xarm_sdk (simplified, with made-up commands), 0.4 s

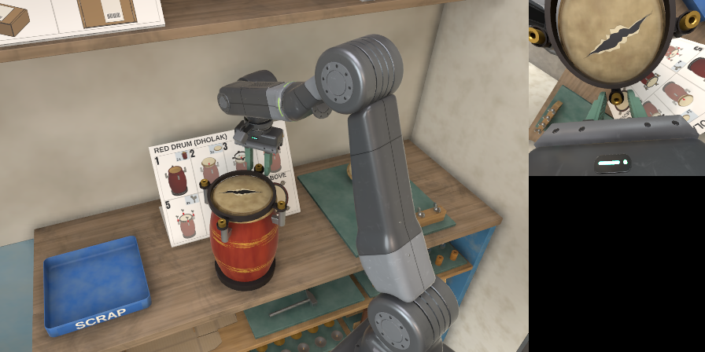R 574 -82 286, 0 0 -100, 90 43 0, 38. Base. Camera -112 510 967, 59 -52 -62, -66 -75 0
arm.set_servo_cartesian([573.7, -81.8, 286.0, 179.8, 0.0, 115.7])
arm.set_gripper_position(292)
base.move(0.0, 0.0, 0.0)

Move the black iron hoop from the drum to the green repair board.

arm.set_servo_cartesian([564.2, -79.1, 314.9, 180.1, 0.7, 124.1])
arm.set_gripper_position(246)
